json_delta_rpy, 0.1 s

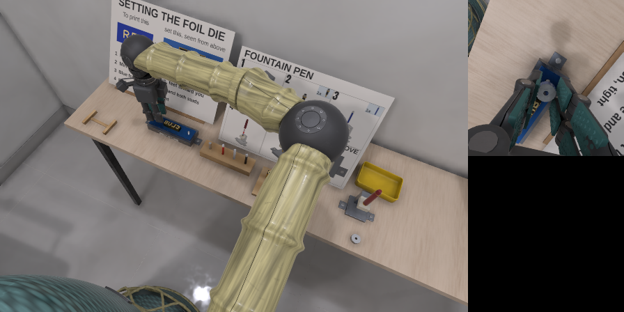R 663 251 68, 0 0 -100, 95 31 0, 23. Base. Camera 244 -206 801, 47 20 -86, 46 -88 5

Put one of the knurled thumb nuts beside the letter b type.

{"arm": {"position": {"x": -1.3, "y": 1.4, "z": -3.5}, "grip": 0.00}}
